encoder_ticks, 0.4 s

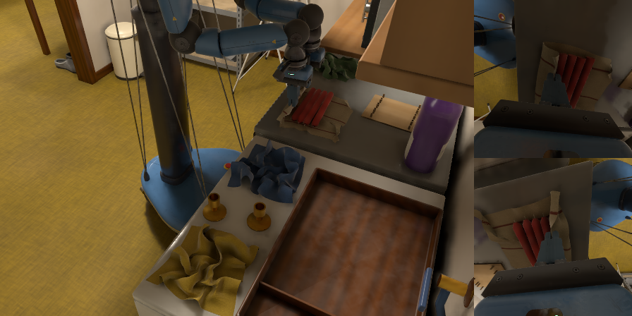R joints -19 3 99 -1 -99 -70, 447 -92 908, 6 0 -100, -100 1 -6, 2. L joints -28 7 95 -2 -98 -63, 448 30 909, 6 0 -100, 100 -1 6, 2. Torso joints 796. Base. Camera 757 -1108 1610, -33 66 -67, 89 45 0
1827,2081,3177,2033,925,1248,2,1734,2127,3125,2030,930,1326,2,796,0,0,2048

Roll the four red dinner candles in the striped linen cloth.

1856,2177,3042,2062,870,1225,3,1772,2219,2987,2073,890,1296,3,796,0,0,2048
